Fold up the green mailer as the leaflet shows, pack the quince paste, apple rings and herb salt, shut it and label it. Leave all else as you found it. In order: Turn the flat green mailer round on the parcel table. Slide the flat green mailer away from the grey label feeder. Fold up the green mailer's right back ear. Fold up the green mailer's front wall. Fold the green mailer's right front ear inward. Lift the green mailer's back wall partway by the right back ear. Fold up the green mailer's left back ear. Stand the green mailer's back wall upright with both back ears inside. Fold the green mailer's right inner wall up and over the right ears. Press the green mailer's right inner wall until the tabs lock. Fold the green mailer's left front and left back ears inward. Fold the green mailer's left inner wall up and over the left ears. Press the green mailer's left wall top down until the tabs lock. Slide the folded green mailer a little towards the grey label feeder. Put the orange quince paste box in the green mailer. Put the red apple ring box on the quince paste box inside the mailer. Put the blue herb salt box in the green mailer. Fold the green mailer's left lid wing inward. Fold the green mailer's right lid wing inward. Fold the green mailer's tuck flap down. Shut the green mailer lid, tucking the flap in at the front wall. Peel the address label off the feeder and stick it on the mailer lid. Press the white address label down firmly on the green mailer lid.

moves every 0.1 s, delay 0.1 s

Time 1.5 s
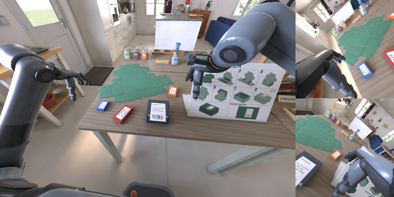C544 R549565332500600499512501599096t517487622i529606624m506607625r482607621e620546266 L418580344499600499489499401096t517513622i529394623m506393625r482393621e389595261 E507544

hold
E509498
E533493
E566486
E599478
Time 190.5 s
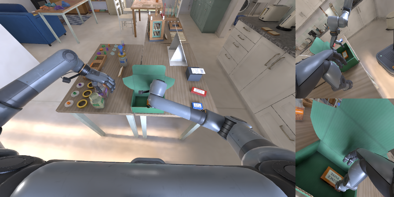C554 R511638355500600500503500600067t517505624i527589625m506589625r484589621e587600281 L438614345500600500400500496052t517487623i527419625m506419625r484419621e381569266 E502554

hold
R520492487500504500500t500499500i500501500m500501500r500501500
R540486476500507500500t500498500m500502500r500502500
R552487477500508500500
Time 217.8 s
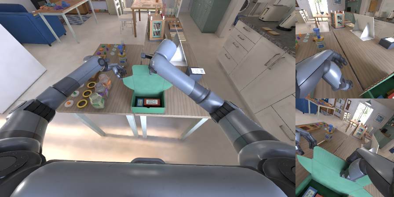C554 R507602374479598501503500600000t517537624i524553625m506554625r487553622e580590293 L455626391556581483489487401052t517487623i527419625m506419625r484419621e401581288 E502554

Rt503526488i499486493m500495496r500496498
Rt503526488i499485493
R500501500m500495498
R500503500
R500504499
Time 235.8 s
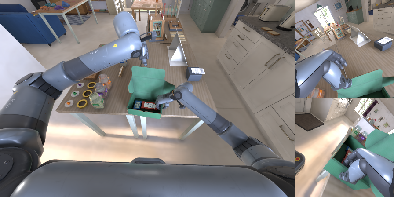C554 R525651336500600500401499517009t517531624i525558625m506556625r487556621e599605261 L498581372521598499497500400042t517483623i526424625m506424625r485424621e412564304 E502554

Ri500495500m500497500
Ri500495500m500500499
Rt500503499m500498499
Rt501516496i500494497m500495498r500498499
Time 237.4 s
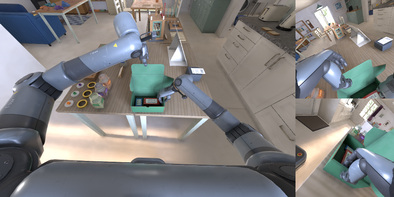C554 R530651352500600500400500505003t516534623i524553624m506555625r487556621e594600275 L498581372521598499498500400042t517483623i526424625m506424625r485424621e412564304 E502554

R502499507t501508498i500496499m500497499r500499500
Rt500499500i500501500m500501500r500501500
Rt500499500i500501500
Rt500499500i500502500m500502500r500502500
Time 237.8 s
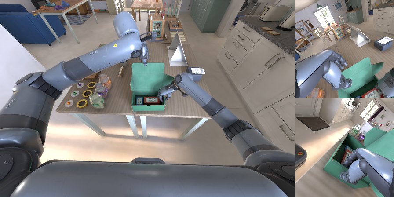C554 R531650354500600500400500504007t516532624i524555625m506556625r487557621e593600276 L498581372521598499497500400042t517483623i526424625m506424625r485424621e412564303 E502554

Rt500499500i500502500m500502500r500503500
Rt501496499i501507499m500507499r499506500
Rt501490499i501512500m500512499r499510500
Rt501492500i501511501m500511500r499509500
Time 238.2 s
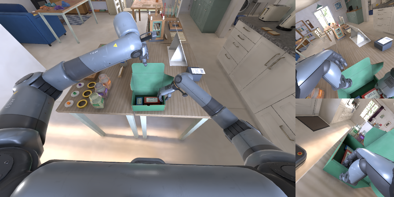C554 R531650354500600500400500504019t516527623i525562624m506563624r486564621e593600276 L498581372521598499497500400042t517483623i526424625m506424625r485424621e412564304 E502554

Rt500497501i501507501
Rr500503500
Rt500501500
R501497500t501500500i500502500m500501500r500502500 L501500500i500499500m500499500
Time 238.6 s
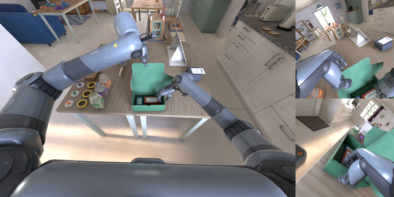C554 R531650354500600500400500504029t516524624i526569625m506570625r485570621e593600276 L498581372521598499497500400042t517483623i526424625m506424625r485424621e412564304 E502554

R505478499t500497500i500504500m500503500r500503500 L508499504
R512459498t500497500 L516498508t500501500m500499500r500499500
R530461494 L520498509500501500500
R547474492499502500500m500501500r500501500 L521499509t500502500i500499500m500499500r500498500
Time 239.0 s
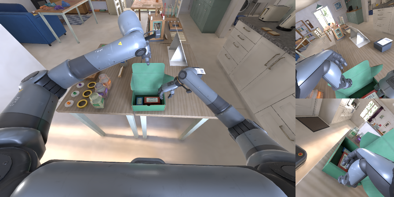C554 R535639353500600501400500504034t517521624i526573625m506572625r485572621e597597276 L502581374521598499497500400043t517483623i526423625m506423625r485423621e416563305 E502554

R551483497496509503500t500499500i500501500m500501500r500501500 L521498509
R546487505492518505500t500498500m500502500r500502500 L520498509i500498500m500499500
R542489510490524506500i500502500r500502500 L518498510501501500500i500499500m500499500r500499500
R539490513489527507500t500498500 L517499509
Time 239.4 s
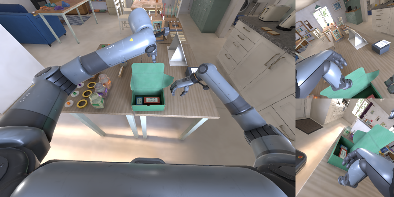C554 R557631354493599492404495528038t516520624i526574625m506574625r485574621e607593269 L512580379521598499496500400046t517484623i526422625m506422625r485422621e426561310 E502554

R533490518488529507500t500498500i500502500m500502500r500502500 L511499505
R526491523488529507500
R516491531489528507500t500497500i500502500m500502500r500502500
R507491538489529507500
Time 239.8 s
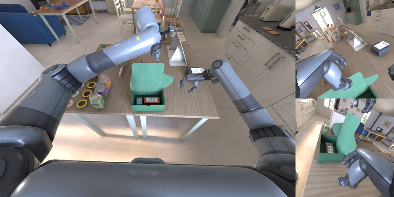C554 R568627363475595481425494566042t516518624i526576625m506576625r485576621e607591270 L515580380521598499496500400046t517484623i526422625m506422625r485421621e428561311 E502554

R503492541489529507500t500497500i500502500m500502500r500502500
R502493541489529507500r500502500
R495493540489529507500t500498500i500503500m500503500r500503500 L500500500
R486493538490529507500i500502500r500502500
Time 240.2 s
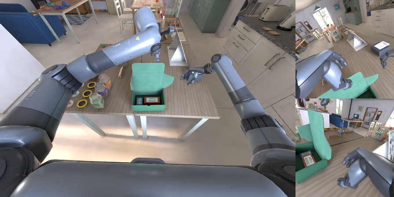C554 R568623381456587480461501592047t516515624i526578625m506578625r485579621e601589280 L515580380521598499496500400046t517484623i526422625m506422625r485421621e429561311 E502554

R478493536490528506500t501498500i500503500m500503500r500503500
R475494533490526506500r500502500
R482497521494517503500
R492499507t500499500
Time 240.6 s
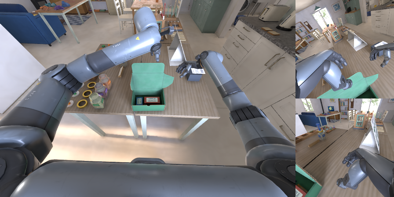C554 R560620393443581486493512599051t517513624i527581625m506581625r484581621e595588286 L515580380521598499496500400046t517484623i526422625m506422625r485421621e429561311 E502554

hold
hold
hold
R499500500500500500500
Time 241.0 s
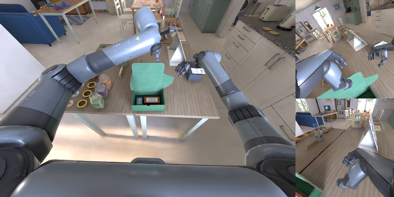C554 R559620394443581487495513599052t517513624i527581625m506581625r484581621e594588287 L515580380521598499496500400046t517484623i526422625m506422625r485421621e428561311 E502554

R489505501500499500500 L498509499500498500500t500497500i500501500m500501500r500502500
R472513501500496500500 L497524496500495500500t500493500i500504500m500502500
R469515501500495500500 L496534495500495500500t500496500i500504500m500504500r500504500
R483508501500497500500 L497534497t501491499i500506499m500503499e494514495
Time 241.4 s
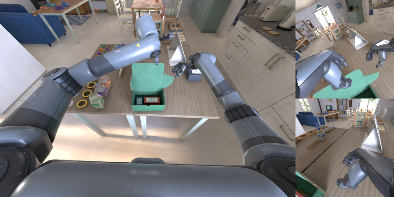C554 R552624394443581485491513599052t517513624i527581625m506581625r484581621e591589288 L514587379521598500500500400040t517480623i526424625m506423625r485423621e428564310 E502554

L499533499t500499500i500502500m500502500e496512496
L501532499r500504500e498513496
L501526499t500490498i500506499m500504499
L500512499t500500501i500502500m500502500r500502500
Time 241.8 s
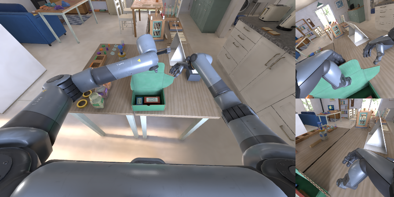C554 R550625395443581484490513599052t517513624i527581625m506581625r484581621e589589289 L514602379521598501501500400032t517476623i526429624m506427624r485428621e426570308 E502554

Lt500498500i500502500r500501500
Lt501490498i500506499m500504500
Lt500497500i500503500m500504500r500505500
Lt499499501i500503501m500504501
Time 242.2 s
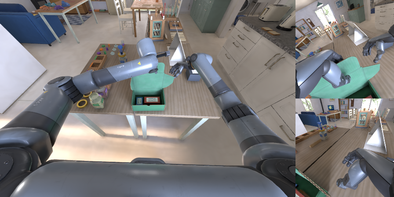C554 R550625395443581484490513599052t517513624i527581625m506581625r484581621e590589289 L514602378521598501501500400021t518469622i525434624m506430624r485429621e426571307 E502554

Lt499501501i500502501m500504500r500505500
Li500504500m500505500r500505500
Lt500497500i499505500m500505500r500505500
Lt500497500i500505500m500505500r500505500
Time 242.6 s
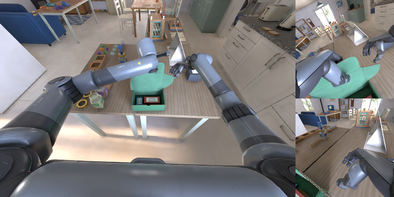C554 R550625395443581484490513599052t517513624i527581625m506581625r484581621e590589289 L514602378521598501501500400016t517469623i525437625m506436625r486437621e426571307 E502554

Lt500497500i500505500m500505500r500505500
Lt500497500i499505500m500505500r500505500
Lt500497500i500505500m500505500r500505500
Lt500497500i499506500m500505500r500505500
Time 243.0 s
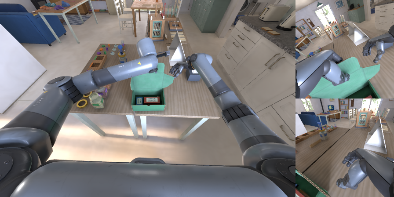C554 R550625395443581484490513599052t517513624i527581625m506581625r484581621e590589289 L514602379521598501501500400007t517466623i524443625m506441625r486442621e426571308 E502554

Lt500496500i499506500m500505500r500505500
Lm500505500r500504500
L500501499t500498500i500503499m500501500r500504500
L500502498t502484494i499510495m500503497r500505500
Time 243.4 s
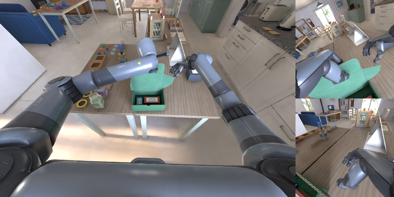C554 R550625395443581484490513599052t517513624i527581625m506581625r484581621e590589289 L514602378521598501501501400000t517464624i524448625m506447625r487448621e426571308 E502554

L500504498t504471486i499517491m500507495r500505498
L500505498t505464480i498521489m500509495r501507497
L500505498r501508496
L500507498t506466482r501507497
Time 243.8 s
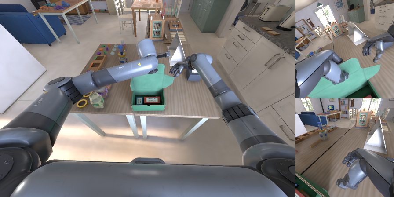C554 R550625395443581484490513599052t517513624i527581625m506581625r484581621e590589289 L514603378521598501501501400000t516461623i524448624m506448623r487448622e426571307 E502554

L499507498499499500500
hold
hold
hold
R491504500
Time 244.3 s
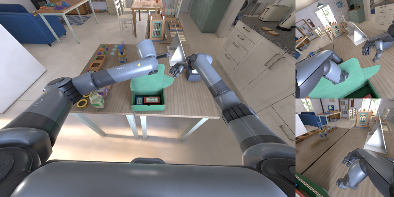C554 R550625395443581484490513599052t517513624i527581625m506581625r484581621e590589289 L514603377521598501501501400000t516461623i524448624m506448623r487448622e425572308 E502554

R483508498
R479509497
R481508496 Lr501508496
R488505489
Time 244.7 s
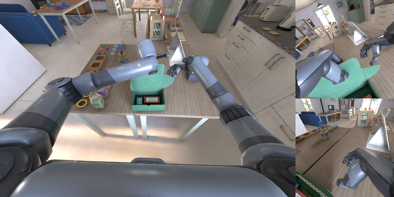C554 R543627393444581484490513599052t517513624i527581625m506581625r484581621e588592288 L514603377521598501501501400000t516461623i524448624m506448623r487448622e425572307 E502554

R496503481
R499501477 L500507500
R496501477
R491501478
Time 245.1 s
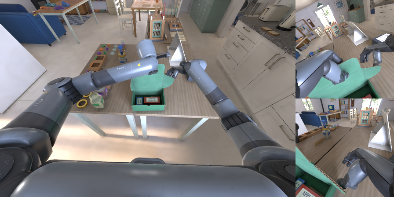C554 R541628386444581484490512599051t517513624i527581625m506581625r484581621e591596283 L514603377521598501501501400000t516461623i524448624m506448623r487448621e425572307 E502554

R488501481t500496500
R491501489t500495500
Rt500493500
Lm500507497
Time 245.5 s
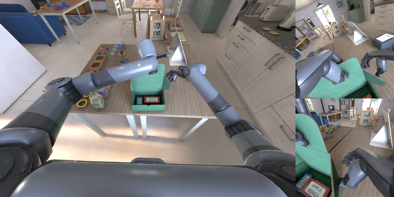C554 R537628379444581484490512599048t516516623i527581625m506581625r484581621e593600277 L514603377521598501501501400000t516461623i524449624m506448623r487448621e425572308 E502554

R499501500t501493501
hold
Rt502494501
R499501501t502495500
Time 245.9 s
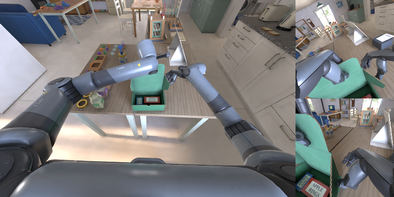C554 R537628378443581484490512599052t516512624i527581625m506581625r484581621e594600277 L514603377521598501501501400000t516461623i524448624m506448624r487448621e425572307 E502554

R491501497
R481501494t502498500i500498500m500497500r500498500
R474501495t501503500i500497500r500497500
R473500500t501504500i500495500m500495500r500495500
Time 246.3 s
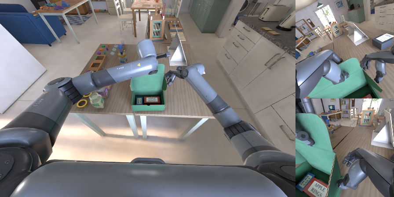C554 R532628377444581484490513599053t516510624i527580625m506580625r484580621e592601276 L514603377521598501501501400000t516461623i524448624m506448624r487448621e425572308 E502554

R477500504t501504500i500495500m500495500r500495500
R483500505t502506500i499494500m500494500r500495500
R489500505t502502500i500498500m500499500r501494500
R492500505t502512499i500494499m500498499
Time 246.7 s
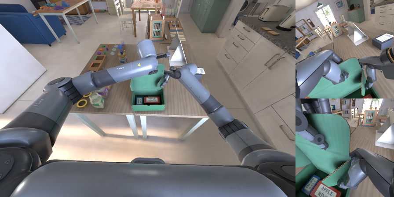C554 R524628377444581483489513599042t515514624i526574625m506574625r485574621e588601279 L514603377521598501501501400000t516461623i524448624m506448624r487448621e425572308 E502554

R494500504t503522496i499489497m500495498r500497500
R495500503t504528493i499486496m500493497
R497500504t504526492i499488497m500494498r500499500 Lr501509495
R498500504
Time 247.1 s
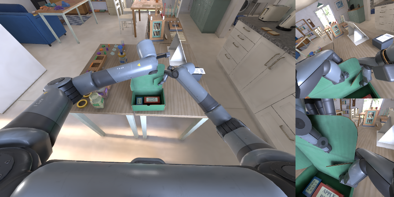C554 R521628378443581483489513599015t517533621i525561622m506568622r485570621e587601280 L514603378521598501501501400000t516461623i524448625m506448624r487448621e425572308 E502554

R498500504t502510496i500498499
R497499504t503513495i500497499m500498500
R497499504
R497499504t504521491i499487496m500489498r500495500 Lm500506497r500507496
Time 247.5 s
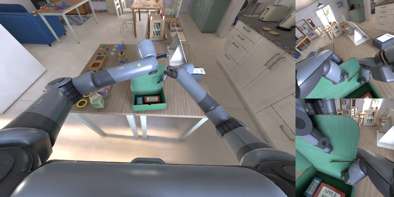C554 R521628379443581483490513599007t517538619i525558621m506566622r485570621e586601280 L513603378521598501501501400000t517461623i524448625m506448624r487449621e425572308 E502554

Rt504522491i499486496m500489498r501489500
R497500503t505522490i499486495m500491498r501489500
R497502502t506525489i499485495m500493499r501492500
R497504501t506526488i499485494m500493498r500494498
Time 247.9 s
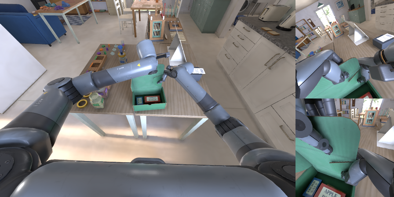C554 R520628379443581484490513599003t516538620i524556622m506559622r486562621e586601281 L513603378521598501502501400000t517461623i524448625m506448623r487449620e425572308 E502554

R497506500m500493498r500494498
R497508499t507527487
hold
hold
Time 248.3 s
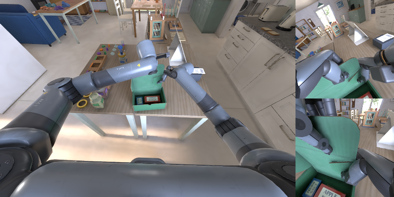C554 R520628379443581485490511599003t516537620i524555622m506558623r486560621e586602281 L513603378521598501502501400000t517461623i524448625m506448623r487450620e425572308 E502554

R497508500
hold
Lt505472487i499518492m500504499r500505498
L501504501t502489496i499507497m500502499r500502499
L501499501t500501500i500499500m500499500r500499500
L499488501t500501500
L497475500t500499500
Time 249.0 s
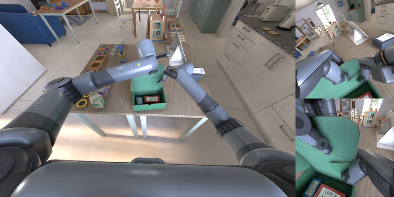C554 R520628379443581485490511599003t516537620i524555622m506558623r486560621e586602280 L513601377521598501502500400001t517463623i524445625m506446624r487448621e425571308 E502554

L494465500t500500499i500501499m500500499r500500499
L492464501t500501499i500499499m500498499r500498500
L485473508500499504500t500508500i501488500m500491500r499489500e498481504
L478484516500497508500t500505501i501492500m500495501r499493501e499480504
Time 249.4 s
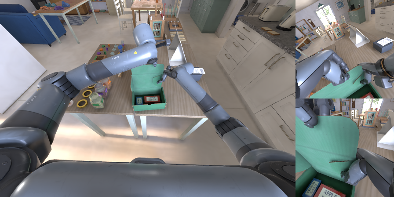C554 R520628379443581485490511599002t516538620i524555622m506558623r486560621e586601281 L510587378519598501502501400007t516466623i524443624m506443623r487444620e424565309 E502554

L472492522499496510500t500508501i501491500m500492501r499491500
L471497523499496511500t500503501i500498500m500496501
L474504521500496510500t500507500i501494500m500491500r499491500
L480511517500497507500t500511500i501490500m500488500r499489500
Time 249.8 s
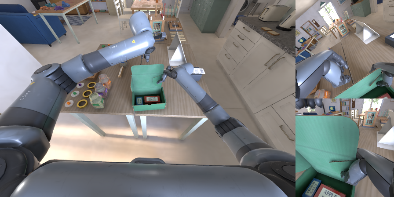C554 R520629379443581485490511599002t516538620i524555622m506558623r486560621e586602280 L498586387504600501508501400022t516473624i525434625m506435624r486435621e425559311 E502554

L488524510500499504500t500516500i501485500m500484500r499485500
Rt507527486i499485493 L495533503t500518500i502483500m500483500r498483500
L499527494497500500500t500515500i501485500m500485500r499485500
L501512487494499500500r499490500
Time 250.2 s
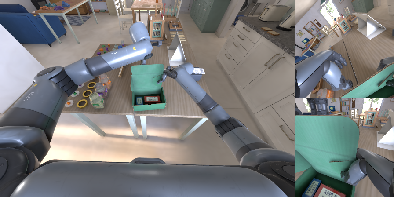C554 R520629379443581485490512599002t517538620i524555622m506558623r486560621e586602280 L494597388500600499509499400061t516492624i527415625m506415624r484415621e424563309 E502554

L502505484493500499500
R498508499 L502506484492500499500t501505499
L501510487489500499500t501507499e501498501
L502513488488500499500t501509499
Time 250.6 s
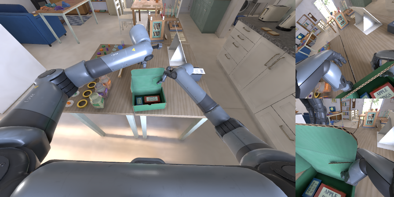C554 R520629379443581485489510599003t516537620i524555622m506558623r486561622e586602280 L495598381501599487509487401062t516489624i527411625m506410624r484410621e424563310 E502554

L502516488488500499500t501512499
L502517488488501499500t501513499
L501512493492501499500t501514499
Rt508528487i499487494m500493497r500494498 L501507497497500500500t500514499
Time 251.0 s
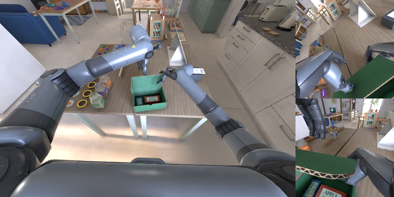C554 R520629379442581486489510599003t516537620i524554622m506558623r486561622e586602279 L496603376503596473509472404066t517493623i527411625m506410624r484410621e425564310 E502554

Lt500513499
hold
Lt500508500
Rt509529486r500495498 Lt500506500
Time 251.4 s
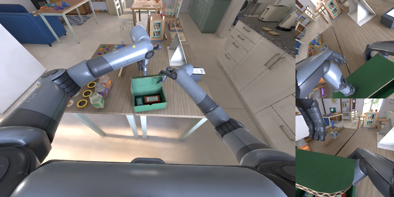C554 R520629379443581486489510599003t516537621i524554622m506558623r486561622e586602280 L496603376503596472509472404074t517501623i527411625m506410624r484410621e426564310 E502554

Lt500504500
L500503501t500502499
L500504498500499500500t500501499
L499508491501497500500t499500500
L499513486502495500500t500499500
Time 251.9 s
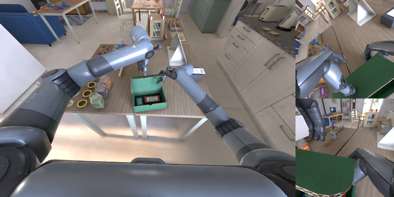C554 R520629379443581485489510599003t517537621i524554622m506559623r486562622e586602280 L496603376503596472509472405074t517501623i527411625m506410624r484410621e425565310 E502554

L499517487499496500500
L499520490496497500500t500497500i500501500m500501500r500501500
L501522494495499500500t500496501i500503500m500502500
L501523495496500499500t500490501i500506500m500504500r500503500
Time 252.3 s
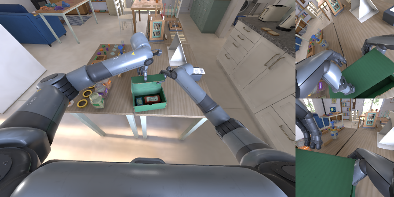C554 R520629379442580485489510599003t517537621i524555622m506559623r486562622e586602280 L496610370505595470515469406070t517498623i527411625m506411624r484411621e423569308 E502554

L501524495497500499500t501482500i499510500m500506500
L500522495498500500500t501480499i499511500m500507500r501506500
Rt508528486m500492497r500496499 L499515498t501503500i500497500m500499500r500501500
L500511498t501507500i500496500
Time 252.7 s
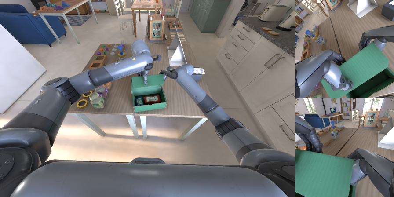C554 R520629379441579484488511599003t518536621i524554622m506559623r486562621e586602280 L496616368506594467515466407054t516487624i527417625m506416624r484415621e423572307 E502554

Lt501508499m500497500
Li500499500
L499505500t501500500
Lt501496501i500501500
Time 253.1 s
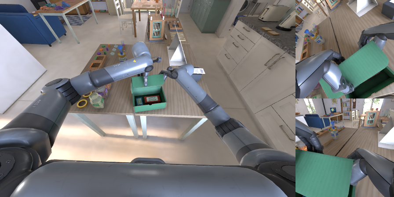C554 R520629379441579484488511599003t518536621i524554622m506559623r486562622e586602280 L496617367505594466515466407069t516497623i527412625m506412624r484413621e423572307 E502554

Rt506526488i499489495r500496499 L499504500499500500500t501491501i500504500m500502500r500501500
R500505501t503512496i500495498m500497499r500498500 Lt500490500i500505500
R502504502t500499500i500501500m500501500r500501500 Lt500491500m500503500
R506502502 Lr500502500
